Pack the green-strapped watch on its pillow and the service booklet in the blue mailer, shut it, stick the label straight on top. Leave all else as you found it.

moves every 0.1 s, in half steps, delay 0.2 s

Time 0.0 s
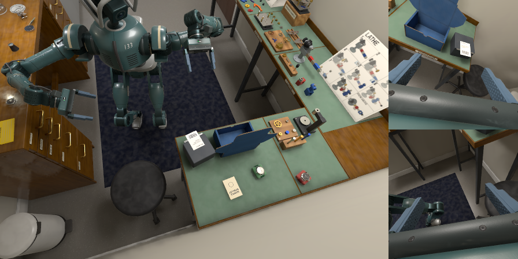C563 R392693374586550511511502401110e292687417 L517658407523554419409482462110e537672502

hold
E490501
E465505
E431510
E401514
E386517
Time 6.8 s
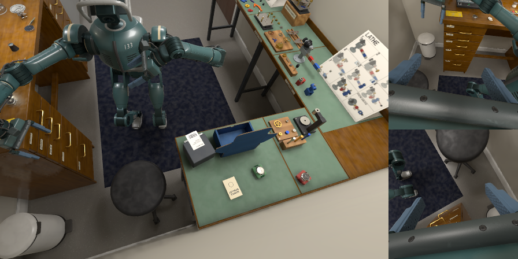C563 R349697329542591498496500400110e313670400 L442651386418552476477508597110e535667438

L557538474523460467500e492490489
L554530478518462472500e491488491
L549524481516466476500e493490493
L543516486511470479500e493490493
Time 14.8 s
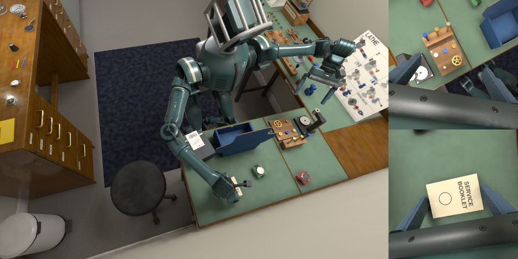C563 R556724292539591516537501407090e485684338 L636665379480587454408500539110e674662458

R501502498498500499495
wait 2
R497476498
R490452496
R481432497500506500500
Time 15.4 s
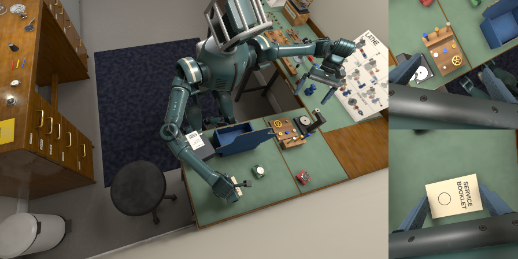C563 R556724292539591516537500407089e485684338 L636665379480587454408500539110e674662458

R469430500502512501500
R451426502502520501500
R438422508502528501500
R430418513502534501500
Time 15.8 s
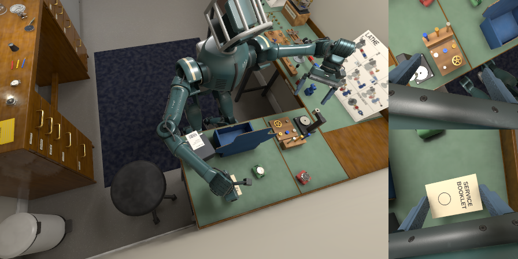C563 R551710291540591513531500405089e482679339 L636665378480587454408500539110e674662458

R432418518503536502500
R440422528503536502500
R446426537503536502500
R455430545502538504500
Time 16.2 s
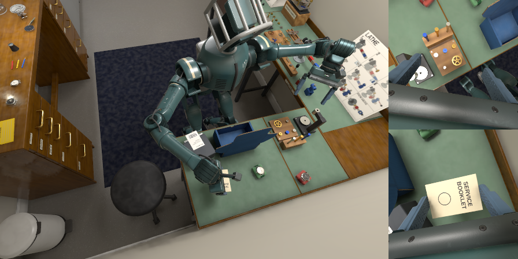C563 R537693294541591504507502400089e470673343 L636665378480587454408500539110e674662458

R462434552502538504500
R470440559501538503500e458476528
R476446563502538501500
R486454567502536501500
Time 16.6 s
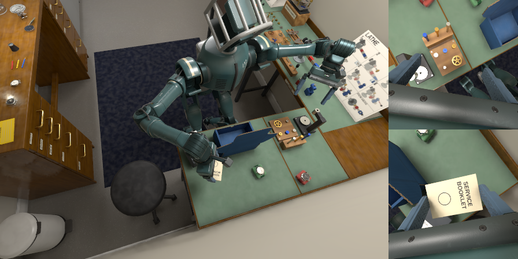C563 R528679304539592494479502402089e460669348 L636665378480587454408500539110e674662458

R496462571502536501500
R504470571499538502500
R511478573499538502500
R521488572500538500500
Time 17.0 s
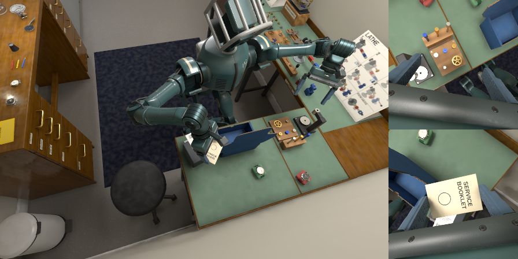C563 R526670318535592484454502411089e453665353 L636665378480587454408500539110e674662458

R529498570502538501500
R539510570500538500500
R547520568500536500500e527472491
R557536560500536500500
